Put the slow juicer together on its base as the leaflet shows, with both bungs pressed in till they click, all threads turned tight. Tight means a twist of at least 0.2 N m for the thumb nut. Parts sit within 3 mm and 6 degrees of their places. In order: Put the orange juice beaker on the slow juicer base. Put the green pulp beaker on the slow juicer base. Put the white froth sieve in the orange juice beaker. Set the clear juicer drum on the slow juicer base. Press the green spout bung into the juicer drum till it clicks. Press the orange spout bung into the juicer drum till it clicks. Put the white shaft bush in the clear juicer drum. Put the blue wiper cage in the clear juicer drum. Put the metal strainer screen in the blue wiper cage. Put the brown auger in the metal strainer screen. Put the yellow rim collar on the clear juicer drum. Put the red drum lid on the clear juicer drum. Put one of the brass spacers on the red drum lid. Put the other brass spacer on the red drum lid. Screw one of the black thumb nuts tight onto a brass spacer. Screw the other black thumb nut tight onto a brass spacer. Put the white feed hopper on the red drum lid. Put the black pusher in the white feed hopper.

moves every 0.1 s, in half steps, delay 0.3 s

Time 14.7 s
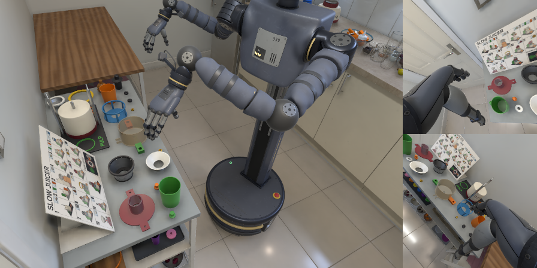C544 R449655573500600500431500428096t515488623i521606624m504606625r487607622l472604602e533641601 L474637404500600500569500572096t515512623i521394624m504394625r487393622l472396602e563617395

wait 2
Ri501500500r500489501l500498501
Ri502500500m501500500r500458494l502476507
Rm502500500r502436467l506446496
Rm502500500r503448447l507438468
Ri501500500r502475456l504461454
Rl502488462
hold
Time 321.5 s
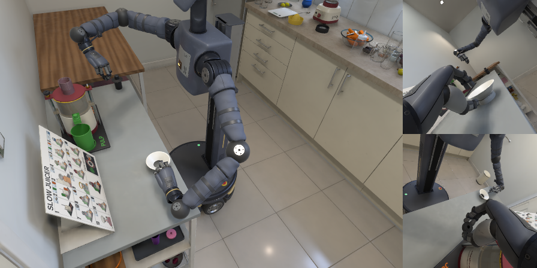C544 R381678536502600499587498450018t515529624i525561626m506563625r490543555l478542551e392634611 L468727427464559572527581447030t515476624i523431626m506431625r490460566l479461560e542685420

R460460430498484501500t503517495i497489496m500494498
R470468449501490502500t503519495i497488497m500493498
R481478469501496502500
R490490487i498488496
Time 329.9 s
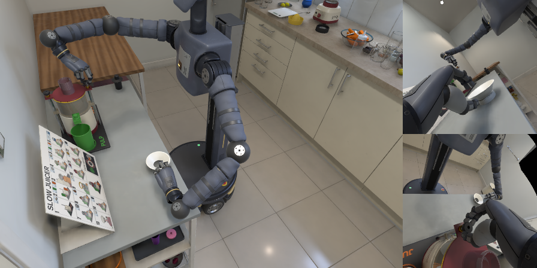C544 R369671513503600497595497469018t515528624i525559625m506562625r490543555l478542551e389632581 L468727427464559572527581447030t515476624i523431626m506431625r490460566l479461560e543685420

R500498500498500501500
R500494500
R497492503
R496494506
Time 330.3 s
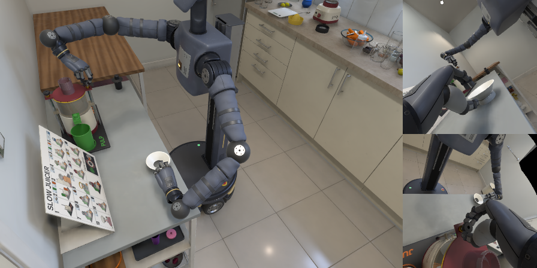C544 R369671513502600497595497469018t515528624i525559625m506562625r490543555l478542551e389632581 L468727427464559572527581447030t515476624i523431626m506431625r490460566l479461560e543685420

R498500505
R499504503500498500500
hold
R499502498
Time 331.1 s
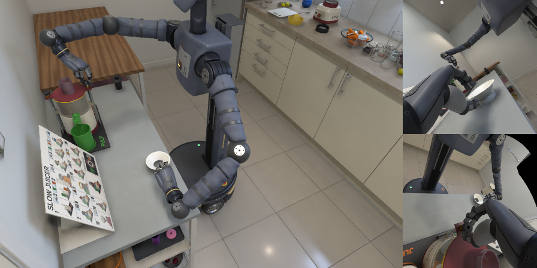C544 R369671513502600496595497470018t515528624i525559625m506562625r490543555l478542551e389632581 L468727427464559572527581447030t515476624i523431626m506431625r490460566l479461560e543685420

R500500504
hold
R497502499
hold
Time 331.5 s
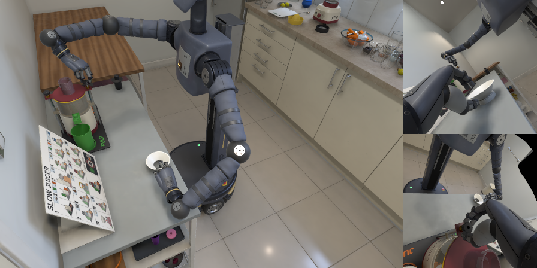C544 R369671514502600496595497470018t515528624i525559625m506562625r490543555l478542551e388632582 L468727427464559572527581447030t515476624i523431626m506431625r490460566l479461560e543685420

R501500497
hold
R502502499
R503502501
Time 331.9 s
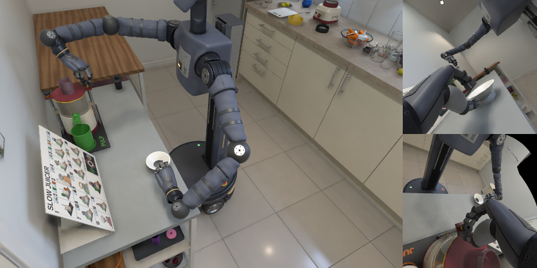C544 R369671514502600496595497470018t515528624i525559625m506562625r490543555l478542551e388632581 L468727427464559572527581447030t515476624i523431626m506431625r490460566l479461560e543685420

R502502504
R499502503
R498504501
hold
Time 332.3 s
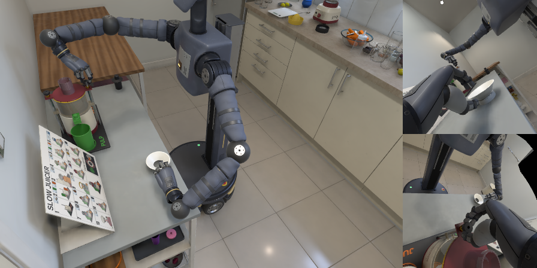C544 R369671514502600496595497470018t515528624i525559625m506562625r490543555l478542551e388632582 L468727427464559572527581447030t515476624i523431626m506431625r490460566l479461560e543685420

R499506498
R499508498
R498500501
hold
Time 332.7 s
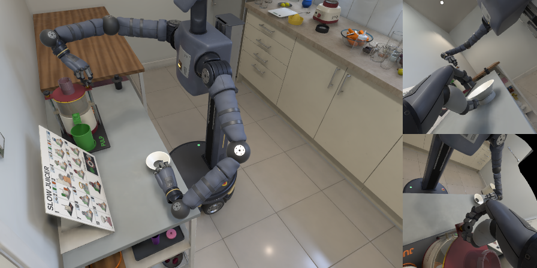C544 R369672514502600496595497470018t515528624i525559625m506562625r490543555l478542551e388632581 L468727427464559572527581447030t515476624i523431626m506431625r490460566l479461560e543685420

hold
hold
hold
hold
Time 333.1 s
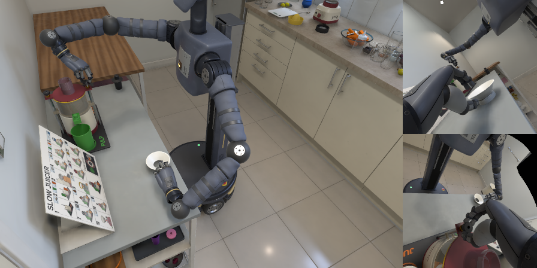C544 R369671514502600496595497470018t515528624i525559625m506562625r490543555l478542551e388632581 L468727427464559572527581447030t515476624i523431626m506431625r490460566l479461560e543685420

hold
R500498500
R500494500
R502492499
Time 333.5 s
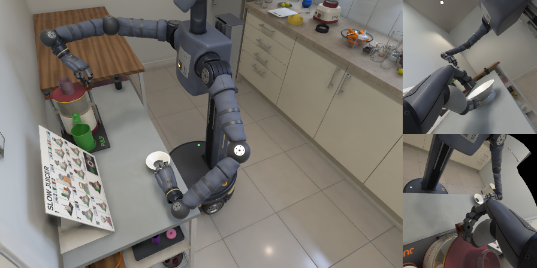C544 R369671514502600496595497470018t515528624i525559625m506562625r490543555l478542551e388632581 L468727427464559572527581447030t515476624i523431626m506431625r490460566l479461560e543685420

R505494496499502498500
R505498496
R502504499
R500506500
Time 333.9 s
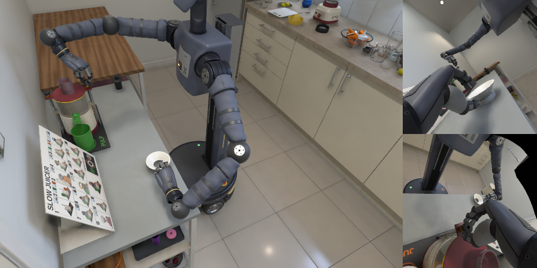C544 R369670513503600496595496469018t515528624i525559625m506562625r490543555l478542551e389632581 L468727427464559572527581447030t515476624i523431626m506431625r490460566l479461560e543685420

hold
hold
R502500499
hold
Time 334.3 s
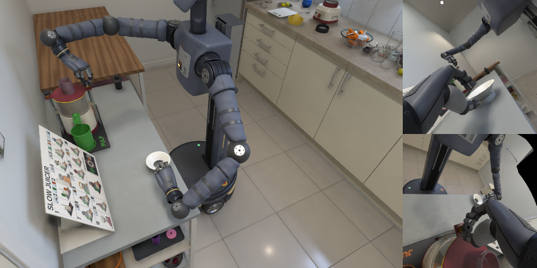C544 R369671513503600496595496469018t515528624i525559625m506562625r490543555l478542551e388632581 L468727427464559572527581447030t515476624i523431626m506431625r490460566l479461560e543685420

R501500502
R500500504
R499500503
R498500501
R498502496
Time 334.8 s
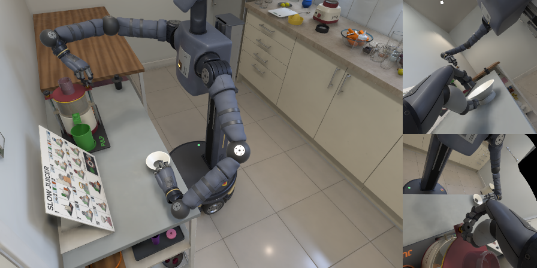C544 R370671513503600496595496469018t515528624i525559625m506562625r490543555l478542551e388633582 L468727427464559572527581447030t515476624i523431626m506431625r490460566l479461560e543685420

hold
R502500499
R503502501
R503502503
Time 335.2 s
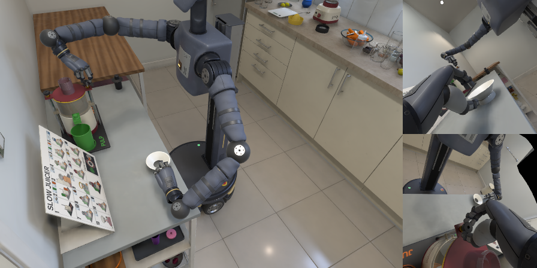C544 R369671513503600496595496469018t515528624i525559625m506562625r490543555l478542551e388633581 L468727427464559572527581447030t515476624i523431626m506431625r490460566l479461560e543685420

R502502504t502518495i496488496
R499502503
R497502499
hold
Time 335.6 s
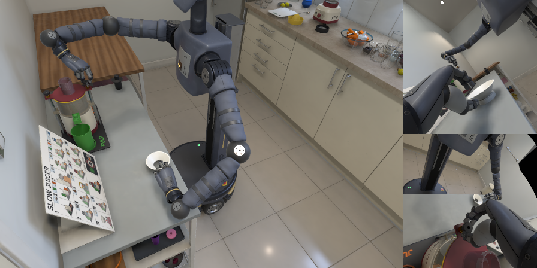C544 R370672513503600496595496469018t515528624i525559625m506562625r490543555l478542551e388633582 L468727427464559572527581447030t515476624i523431626m506431625r490460566l479461560e543685420

R500500500
hold
hold
hold
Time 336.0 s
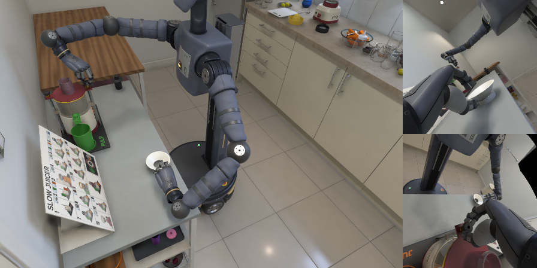C544 R370672513503600496595496469018t515528624i523561626m506562625r490543555l478542551e388633582 L468727427464559572527581447030t515476624i523431626m506431625r490460566l479461560e543685420

hold
hold
R499498498
R499494498
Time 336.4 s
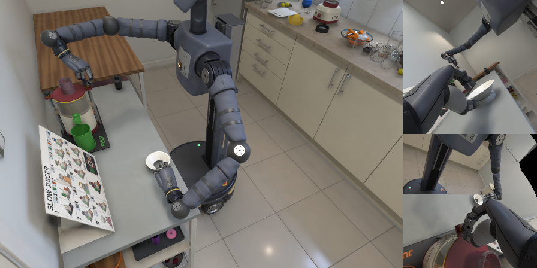C544 R370672514503600496595496469018t515528624i523561626m506562625r490543555l478542551e388633582 L468727427464559572527581447030t515476624i523431626m506431625r490460566l479461560e543685420

R497490499
R496490500
R494494500
R494498502498498501500
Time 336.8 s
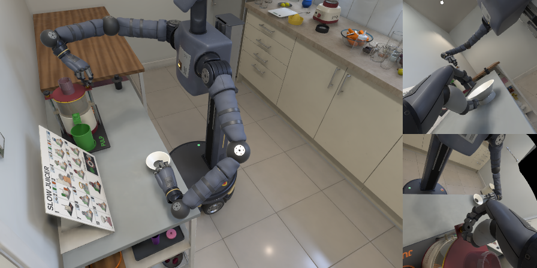C544 R370671513503600496595496469018t515528624i523561626m506562625r490543555l478542551e388633581 L468727427464559572527581447030t515476624i523431626m506431625r490460566l479461560e543685420

R496504502
R498506501
Rt501517495m501495498
R499502498
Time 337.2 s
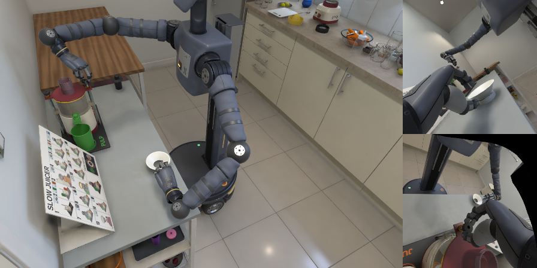C544 R369670513503600495595496470018t515528624i523561626m506562625r490543555l478542551e388632581 L468727427464559572527581447030t515476624i523431626m506431625r490460566l479461560e543685420

R502500499
R503500501
hold
R501500502
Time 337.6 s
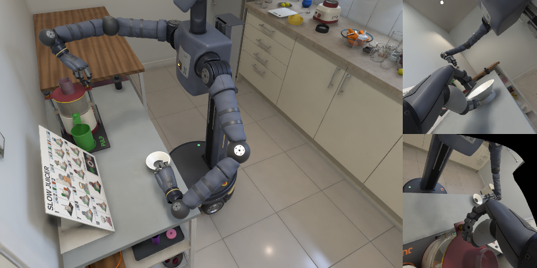C544 R368671513503600495595496470019t514528624i523561626m507562625r490543555l478542551e388633581 L468727427464559572527581447030t515476624i523431626m506431625r490460566l479461560e543685420

R499502503
hold
R497500499
R499500498
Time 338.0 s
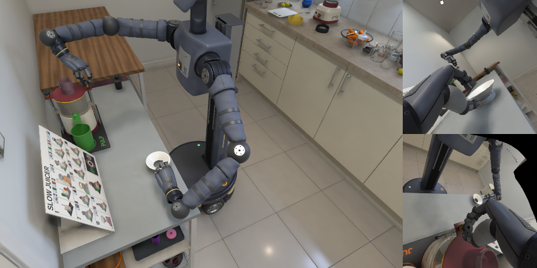C544 R369671513503600495595496470019t514528624i523561626m507563625r490543555l478542551e388633581 L468727427464559572527581447030t515476624i523431626m506431625r490460566l479461560e543685420

R503500497
R504500498
R503500503
R500502504
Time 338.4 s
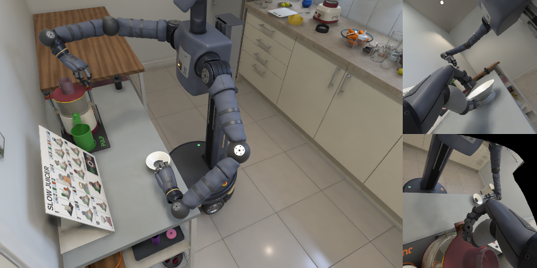C544 R368671513503600495595496470019t514528624i523561626m507563625r490543555l478542551e388633581 L468727427464559572527581447030t515476624i523431626m506431625r490460566l479461560e543685420

R497502503
hold
R499502498
R499504498
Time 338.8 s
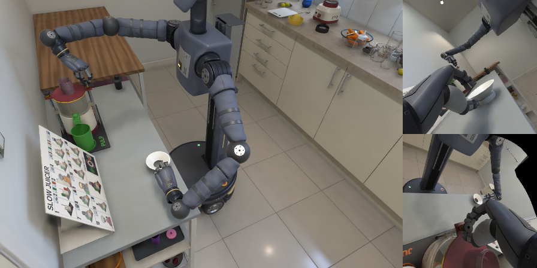C544 R369671513503600495595496469019t514528624i523561626m507563625r490543555l478542551e388633581 L468727427464559572527581447030t515476624i523431626m506431625r490460566l479461560e543685420

R500506500
R500500500
hold
hold
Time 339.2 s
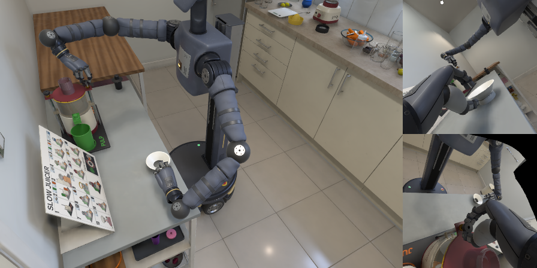C544 R368671513503600495595496470019t514528624i523560626m507563625r490543555l478542551e388633581 L468727427464559572527581447030t515476624i523431626m506431625r490460566l479461560e543685420

hold
hold
hold
hold
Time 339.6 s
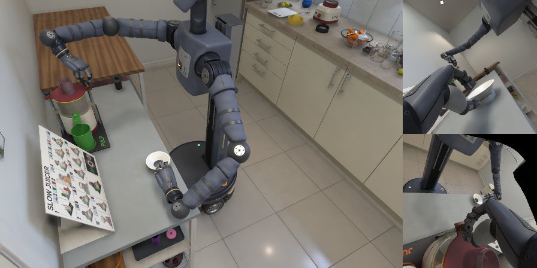C544 R368671513503600495595496470019t514528624i523560626m507562625r490543555l478542551e388633581 L468727427464559572527581447030t515476624i523431626m506431625r490460566l479461560e543685420

R500498500
R500494500
R503492501
R506494504
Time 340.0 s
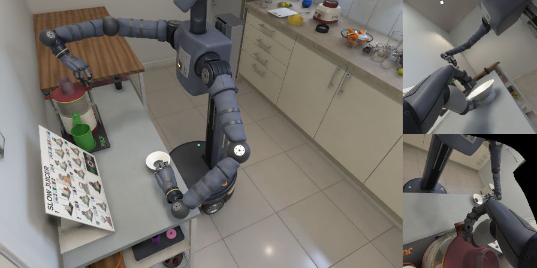C544 R368671513503600495595496470019t514528624i523560626m507562625r490543555l478542551e388633581 L468727427464559572527581447030t515476624i523431626m506431625r490460566l479461560e543685420

R506498504
R503502503500502500500t503518496i499487495
R500504500
R497504499
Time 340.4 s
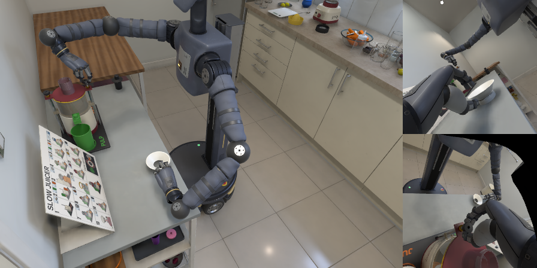C544 R369670514503600495595496469019t514528624i523560626m507562625r490543555l478542551e388633582 L468727427464559572527581447030t515476624i523431626m506431625r490460566l479461560e543685420

R499502498
R502500499
R504500500
R503500503
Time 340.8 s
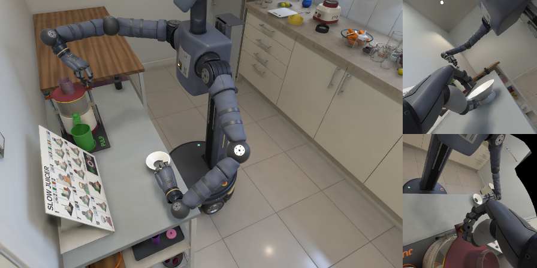C544 R369671514503600495595496469018t514528625i525560625m507562625r490543555l478542551e388633582 L468727427464559572527581447030t515476624i523431626m506431625r490460566l479461560e543685420

Rt504518495
R497502503
R496502502
R497500499
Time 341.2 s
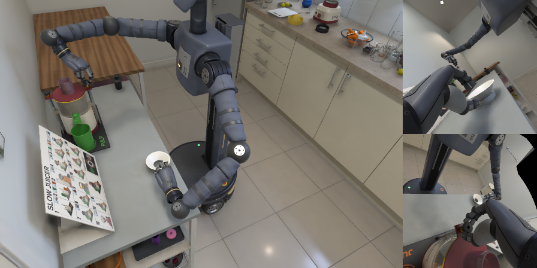C544 R370671514503600495595496469018t514528625i525560625m507562625r490543555l478542551e388633583 L468727427464559572527581447030t515476624i523431626m506431625r490460566l479461560e543685420

R500500496
R503502497
hold
R503502503
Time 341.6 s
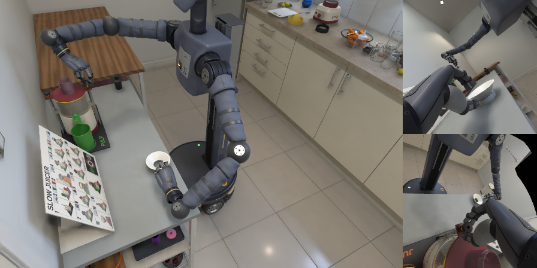C544 R369671514503600495595496469018t515528625i525560625m507562625r490543555l478542551e388633582 L468727427464559572527581447030t515476624i523431626m506431625r490460566l479461560e543685420

R502502504
R499502503
hold
R498504501t505519495
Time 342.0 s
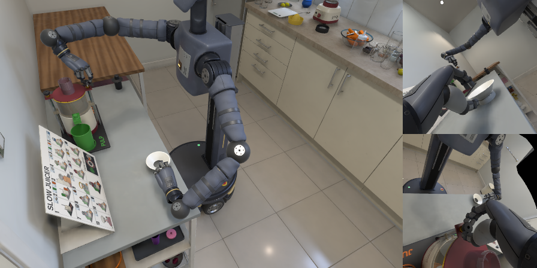C544 R370671514503600495595496469018t515528625i525559625m507562625r490543555l478542551e388634583 L468727427464559572527581447030t515476624i523431626m506431625r490460566l479461560e543685420

R500506500
R500500500
hold
hold
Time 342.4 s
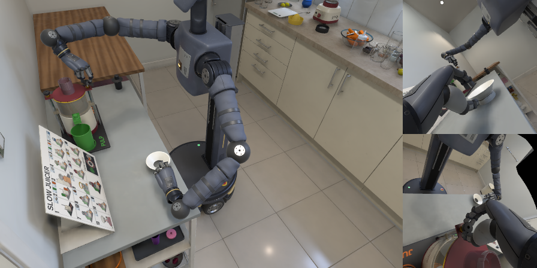C544 R369671514503600495595496469018t515528625i525560625m507562625r490543555l478542551e388634582 L468727427464559572527581447030t515476624i523431626m506431625r490460566l479461560e543685420

Rt502518494m499496499
hold
hold
hold
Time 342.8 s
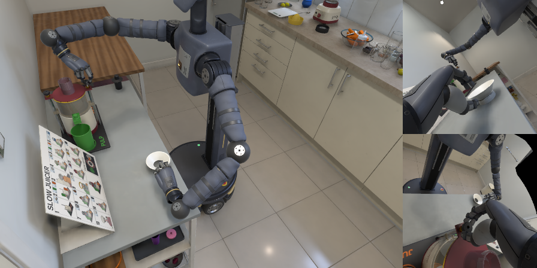C544 R369671514503600495595496469018t517528625i525560625m507562625r490543555l478542551e388634582 L468727427464559572527581447030t515476624i523431626m506431625r490460566l479461560e543685420

R500498500
R500494500
R497492499500498500500
R496494495
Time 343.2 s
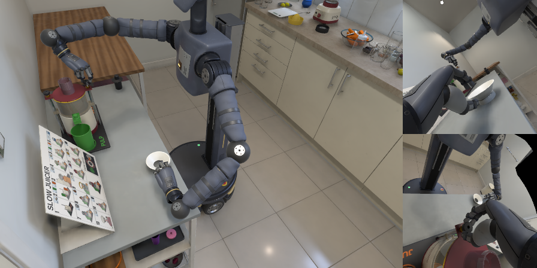C544 R369671514503600495595496469018t516528625i525560625m506562625r490543555l478542551e388634582 L468727427464559572527581447030t515476624i523431626m506431625r490460566l479461560e543685420

hold
R499504498
hold
R498502501
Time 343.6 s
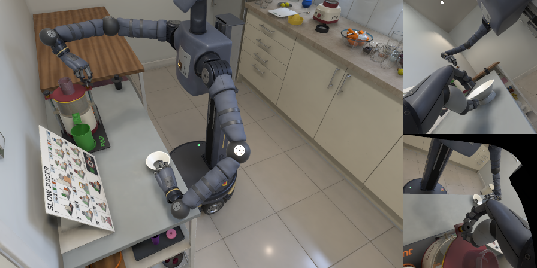C544 R369670513503600496595496469018t516528625i525560625m506562625r490543555l478542551e388633581 L468727427464559572527581447030t515476624i523431626m506431625r490460566l479461560e543685420

hold
R502502499
hold
R501502502
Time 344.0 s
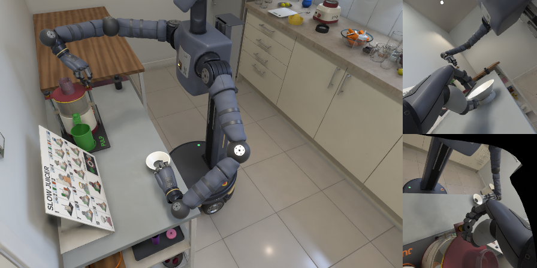C544 R369671513503600495595496469018t516528625i525560625m506562625r490543555l478542551e388633581 L468727427464559572527581447030t515476624i523431626m506431625r490460566l479461560e543685420

hold
R499500503
R498500501
hold
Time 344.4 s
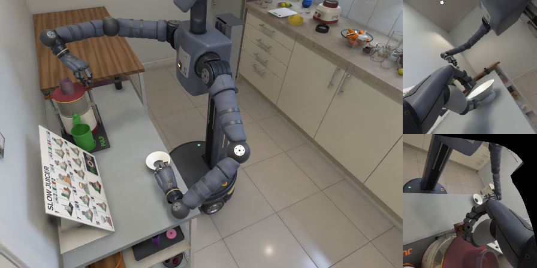C544 R369671513503600496595496469018t516528625i525560625m506562625r490543555l478542551e388634581 L468727427464559572527581447030t515476624i523431626m506431625r490460566l479461560e543685420

R501500497
hold
R502502499
R503502503
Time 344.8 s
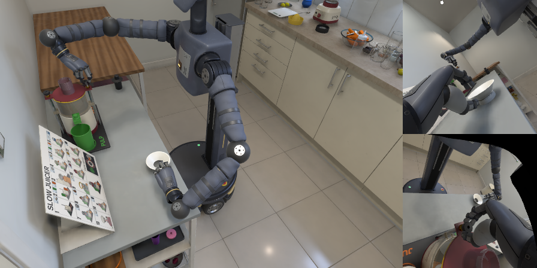C544 R369671513503600495595496469018t516528625i525560625m506562625r490543555l478542551e388634581 L468727427464559572527581447030t515476624i523431626m506431625r490460566l479461560e543685420

R502502504
R497502503
hold
R499504498
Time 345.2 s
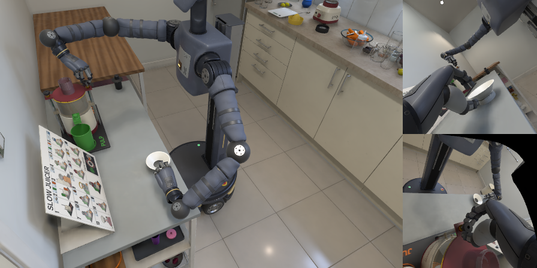C544 R369671513503600495595496469018t515528624i525560625m506562625r490543555l478542551e388634581 L468727427464559572527581447030t515476624i523431626m506431625r490460566l479461560e543685420

R501506497
hold
R500510500
R500512500
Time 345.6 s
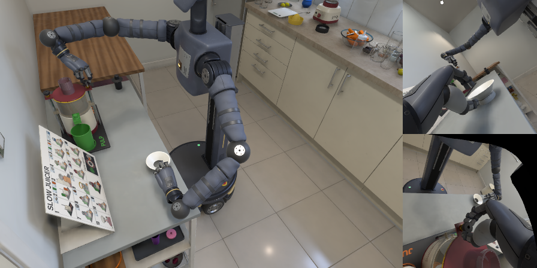C544 R369671513503600495595496469018t515528624i525560625m506562625r490543555l478542551e388634581 L468727427464559572527581447030t515476624i523431626m506431625r490460566l479461560e543685420

R500500500t502518495
hold
hold
hold
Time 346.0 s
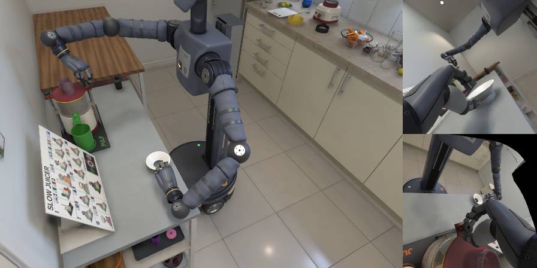C544 R369672513503600495595496469018t515528624i525559625m506562625r490543555l478542551e388634581 L468727427464559572527581447030t515476624i523431626m506431625r490460566l479461560e543685420

hold
hold
R499500498
R499496498
